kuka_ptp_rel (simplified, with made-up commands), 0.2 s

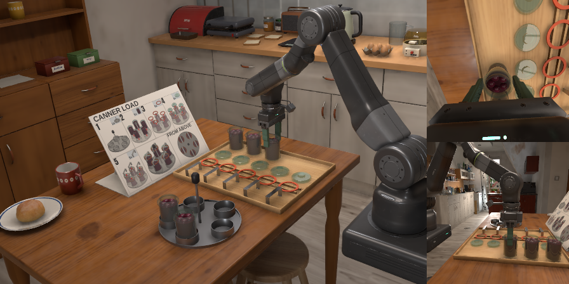R joints 12 48 73 0 59 -13, 601 -185 840, -1 0 -100, 0 100 0, 65. Torso joints 392. Base. Camera -292 1112 1536, 62 -68 -40, -76 -65 -8

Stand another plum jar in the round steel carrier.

PTP_REL {A1 -1.00, A2 -2.54, A3 0.52, A4 0.00, A5 2.02, A6 1.01}
GRIP(55.4)
